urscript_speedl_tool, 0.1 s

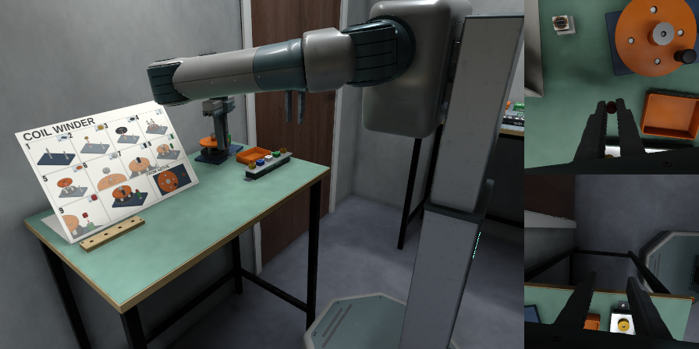R 115 389 1327, 0 100 0, 73 0 -68, 45. L -152 422 1152, 1 100 -1, 46 0 89, 15. Base. Camera 514, -1 43 90, 100 3 0

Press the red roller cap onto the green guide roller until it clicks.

speedl(in_tool([0.000, 0.000, 0.000, 0.00, 0.00, 0.00]), a=5) # right
rq_move(164) # right
speedl(in_tool([0.109, 0.190, -0.061, 0.00, 0.00, 0.00]), a=5) # left
rq_move(255) # left
set_base([0.000, 0.000, 0.00])
